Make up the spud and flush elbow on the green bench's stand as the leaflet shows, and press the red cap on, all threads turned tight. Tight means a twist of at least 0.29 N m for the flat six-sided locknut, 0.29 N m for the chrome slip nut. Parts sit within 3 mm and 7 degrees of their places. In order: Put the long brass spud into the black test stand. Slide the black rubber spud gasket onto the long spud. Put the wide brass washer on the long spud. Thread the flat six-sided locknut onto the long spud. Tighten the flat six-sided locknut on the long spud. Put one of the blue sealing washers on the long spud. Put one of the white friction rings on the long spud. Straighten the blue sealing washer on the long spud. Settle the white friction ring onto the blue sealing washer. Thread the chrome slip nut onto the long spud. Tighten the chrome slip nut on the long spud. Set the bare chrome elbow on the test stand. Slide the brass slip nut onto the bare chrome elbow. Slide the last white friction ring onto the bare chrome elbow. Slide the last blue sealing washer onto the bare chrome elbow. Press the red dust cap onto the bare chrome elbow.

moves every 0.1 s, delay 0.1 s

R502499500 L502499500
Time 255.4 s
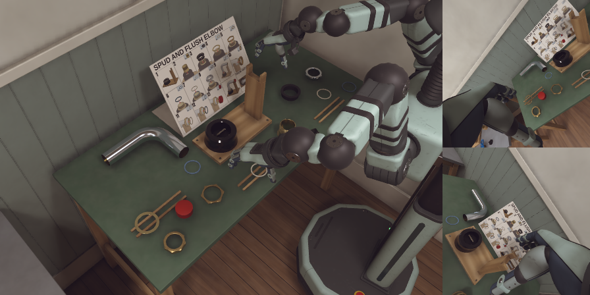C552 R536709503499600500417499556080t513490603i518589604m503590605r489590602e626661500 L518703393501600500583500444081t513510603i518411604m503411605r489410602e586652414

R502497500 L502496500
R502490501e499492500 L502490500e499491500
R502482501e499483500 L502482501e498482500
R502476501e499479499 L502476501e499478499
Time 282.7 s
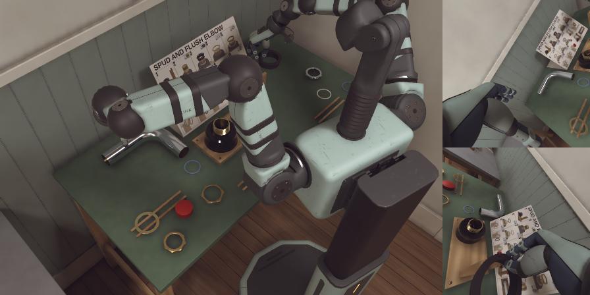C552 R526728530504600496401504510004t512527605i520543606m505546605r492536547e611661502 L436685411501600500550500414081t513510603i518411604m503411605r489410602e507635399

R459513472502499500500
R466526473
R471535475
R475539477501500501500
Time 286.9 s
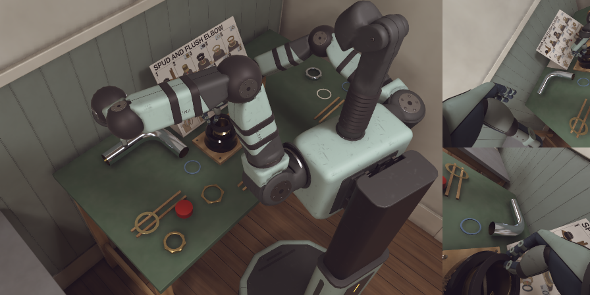C552 R487775500498600496400498507007t512526605i520543606m505547605r492536547e573690499 L436685410501600500550500414081t513510603i518411604m503411605r489410602e507635399

Rt501500499m500502500
Rt501497499i500506500m500505500
Rt501492499i499509500m500509500r500499504
Rt500490500i500515499m500511500
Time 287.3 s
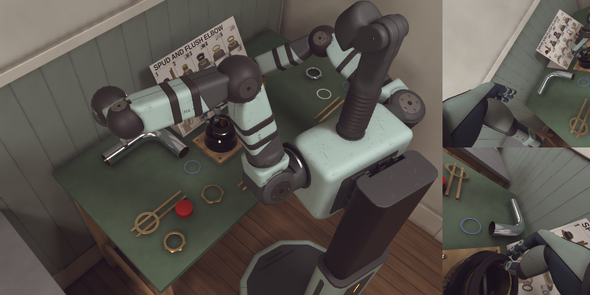C552 R487775500498600496400498507012t513524604i520547607m505550605r492536547e573690499 L436685410501600500550500414081t513510603i518411604m503411605r489410602e507635399

Rt500489500i500514499m500511500r500499504
Rt500489501i501514499m500511500r500499504
Rt500489500i500512499m500511500r500499504
Rt500489500i500512499m500511500
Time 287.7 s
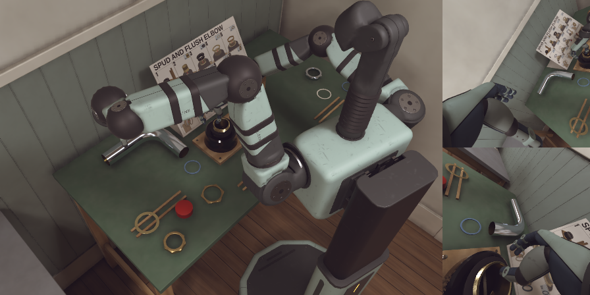C552 R487775500498600496400498507041t513511605i520564606m505564605r492535553e573690499 L436685410501600500550500414081t513510603i518411604m503411605r489410602e507635399

Rt500489500i500512500m500511500r500499502
Rt500491500i500509500m500510500
hold
Rt500499500
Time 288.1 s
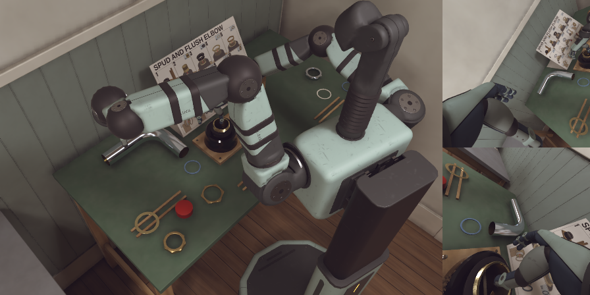C552 R487775500498600496400498507067t513498604i520578606m505577605r492534555e573690499 L436685410501600500550500414081t513510603i518411604m503411605r489410602e507635399

Rt500501500i500501500
Rt500502500
hold
R502497500
R504492500
R508491499501500500500
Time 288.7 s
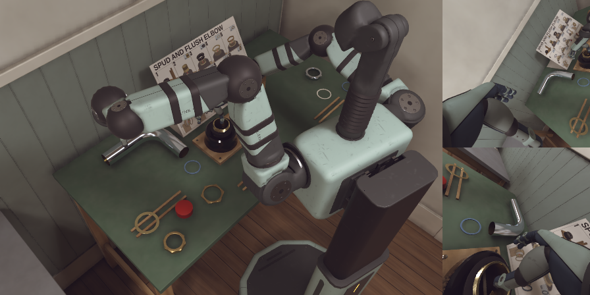C552 R488774501498600496400498507067t513499604i520579606m505579605r492534555e574689499 L436685410501600500550500414081t513510603i518411604m503411605r489410602e507635399

R512494499
R515498499502500499500
R516499499
R515499499502500499500
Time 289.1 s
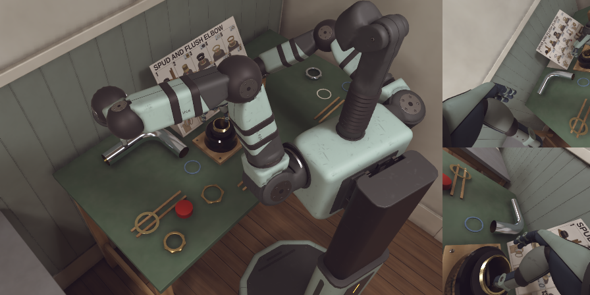C552 R493772500499600498400499507067t513499604i520579606m505579605r492534555e577685501 L436685410501600500550500414081t513510603i518411604m503411605r489410602e507635399

R514499499
R511498499
R506499499501500500500
hold
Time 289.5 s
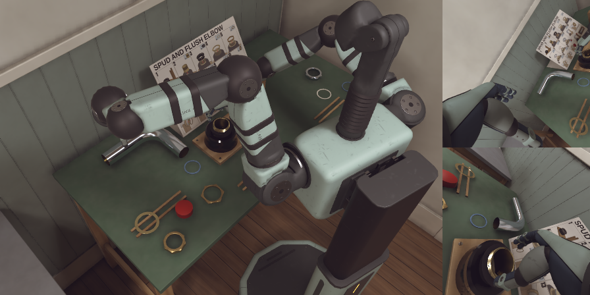C552 R497772500500600499400500507067t513499604i520579606m505579605r492534555e579683502 L436685410501600500550500414081t513510603i518411604m503411605r489410602e507635399

hold
hold
hold
R501506500
R500513500499500499500
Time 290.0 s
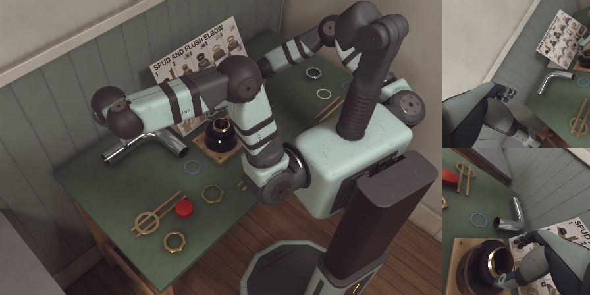C552 R497772500500600500400500507067t513499604i520579606m505579605r492534555e579683501 L436685410501600500550500414081t513510603i518411604m503411605r489410602e507635399

R501516500
R501515500
R501515499
R502513499e499513503
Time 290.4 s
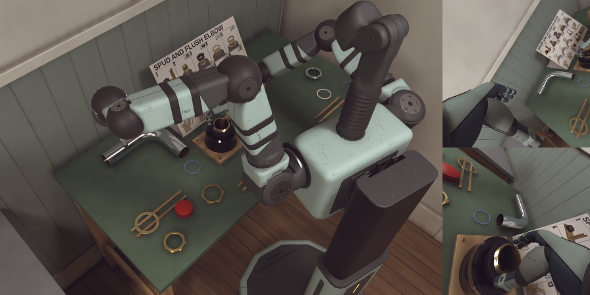C552 R497779500501600499400501507067t513499604i520579606m505579605r492534555e577687502 L436685410501600500550500414081t513510603i518411604m503411605r489410602e507635399

R503510499
R501502500
R501493500
R501487500
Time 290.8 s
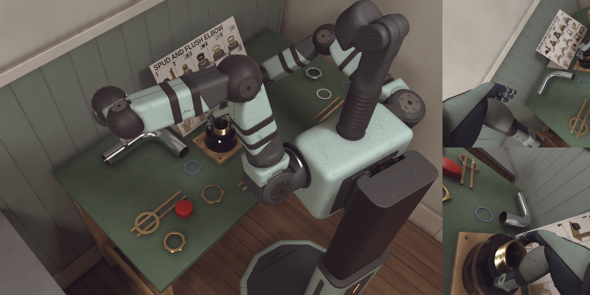C552 R497783500501600499400501507067t513499604i520579606m505580605r492534555e577690502 L436685410501600500550500414081t513510603i518411604m503411605r489410602e507635399

R501482500
R502479500
R502482500
R501487500
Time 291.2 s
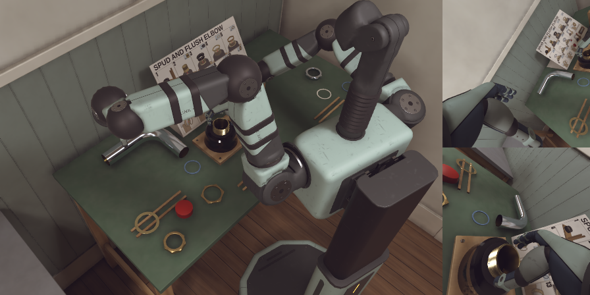C552 R497776500501600499400501507067t513499604i520579606m505579605r492534555e578685502 L436685410501600500550500414081t513510603i518411604m503411605r489410602e507635399

R501493499
hold
hold
hold
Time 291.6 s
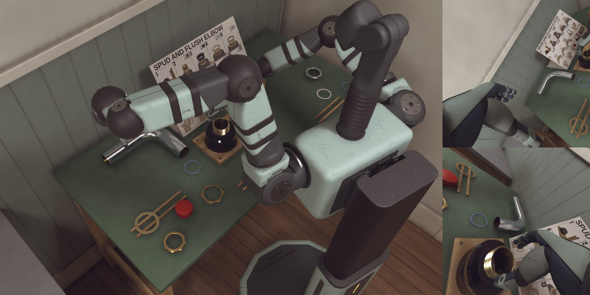C552 R497772500501600499400501507067t513499604i520579606m505579605r492534555e579683502 L436685410501600500550500414081t513510603i518411604m503411605r489410602e507635399

hold
Lm500501500
Li498500500m500513500r500507501
Li497500500m500540488r500532497
Li496500500m501546471r501553476
Li497500500m502535461r502546460
Lm502515469r501523459
